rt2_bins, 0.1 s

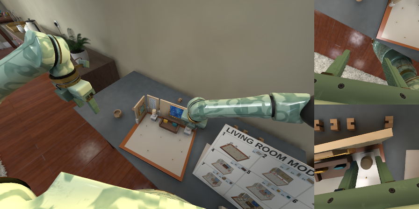R 472 -98 115, 28 -5 -96, -25 -97 -2, 38. L 337 330 320, 0 0 -100, -21 -98 0, 70. Base. Head 12 49. Camera 119 16 648, 65 13 -75, 20 -98 0

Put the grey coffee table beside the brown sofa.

0 128 121 141 128 129 139 159 128 128 128 128 128 128 92 128 128 128 128 128
